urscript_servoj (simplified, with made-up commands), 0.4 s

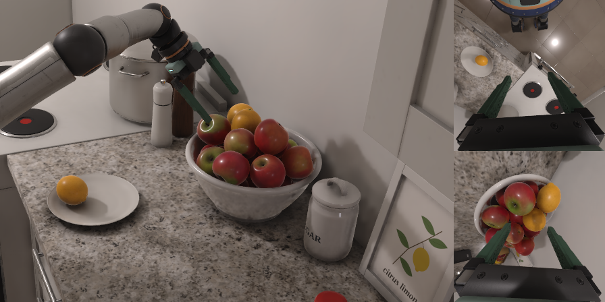R joints -43 138 24 66 -88 73 -49, 536 -578 230, 16 -62 -77, 81 -36 46, 80. L joints 145 4 -105 74 -35 97 -113, 348 -21 352, 0 0 -100, 0 100 0, 80. Torso joints 373. Camera -765 -993 920, 82 25 -51, 33 -94 7
right: servoj([-0.7504, 2.4018, 0.4208, 1.1604, -1.5367, 1.2797, -0.8515])
right: rq_move(0)
left: servoj([2.5276, 0.0646, -1.8343, 1.2942, -0.6126, 1.6960, -1.9799])
left: rq_move(0)
set_torso([0.373])

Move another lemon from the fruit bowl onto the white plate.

right: servoj([-0.8219, 2.4216, 0.4308, 1.0578, -1.5559, 1.2596, -0.8675])
left: servoj([2.5263, 0.0635, -1.8346, 1.2923, -0.6124, 1.6966, -1.9807])
